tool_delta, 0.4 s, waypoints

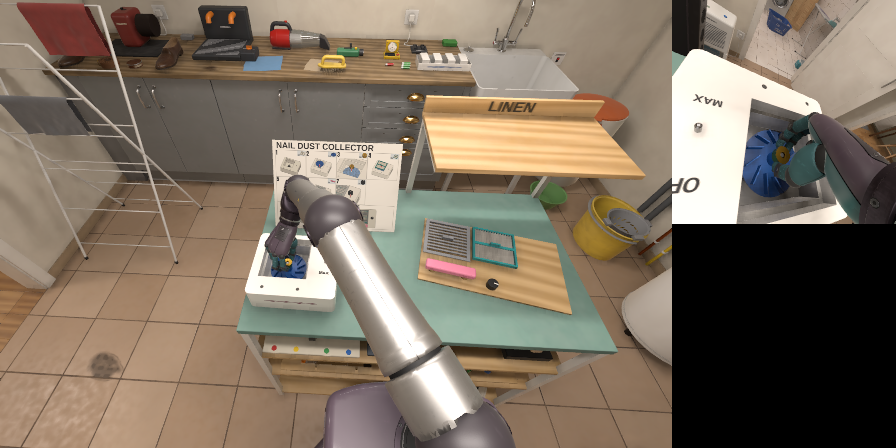R -145 790 512, 0 100 0, -49 0 -87, 21, tips 15 29 124, 24 65 125, 7 65 125, -10 40 65, -22 39 59. Base. Camera 846, 0 77 64, 100 0 0

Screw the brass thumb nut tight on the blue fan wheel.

R499500499501499599485t501515496i500497499m499492498r500500495l501500496 B500500500
